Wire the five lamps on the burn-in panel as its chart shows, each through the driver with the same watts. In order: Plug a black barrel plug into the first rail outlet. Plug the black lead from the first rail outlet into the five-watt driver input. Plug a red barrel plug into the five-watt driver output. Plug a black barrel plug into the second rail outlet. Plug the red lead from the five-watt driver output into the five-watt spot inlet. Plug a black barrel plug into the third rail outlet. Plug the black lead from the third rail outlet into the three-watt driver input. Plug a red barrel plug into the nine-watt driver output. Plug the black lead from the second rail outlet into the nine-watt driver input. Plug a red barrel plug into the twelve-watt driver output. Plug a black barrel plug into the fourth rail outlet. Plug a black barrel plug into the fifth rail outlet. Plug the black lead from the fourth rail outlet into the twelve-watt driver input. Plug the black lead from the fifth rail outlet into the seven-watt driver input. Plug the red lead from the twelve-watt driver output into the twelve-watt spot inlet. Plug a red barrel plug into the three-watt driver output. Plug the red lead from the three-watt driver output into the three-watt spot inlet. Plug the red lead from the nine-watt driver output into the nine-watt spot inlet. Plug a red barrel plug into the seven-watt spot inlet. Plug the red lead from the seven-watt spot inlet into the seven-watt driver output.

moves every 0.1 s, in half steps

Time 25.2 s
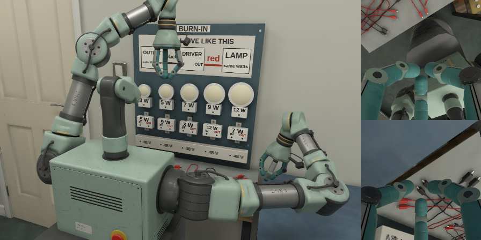C516 R584616478479597513403480489022t500480647i516510647m484510647e598592409 L486522473500600500594500465014t500517646i512493645m488493645e430502454

R462456584500466449500i501500500m499500500e476416592 Lm495497502
R475454565502472452500e477420570
R485466540500482466500
R492478520
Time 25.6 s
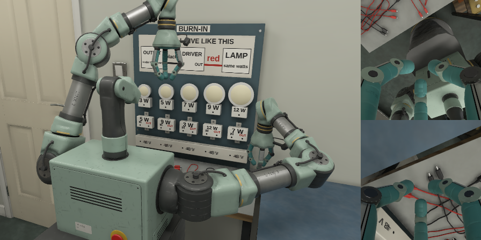C516 R580611489500599511404503474023t500480647i517510647m483510647e594579421 L486522473500600500594500465023t500520647i517491646m483490646e430502453

hold
hold
hold
hold
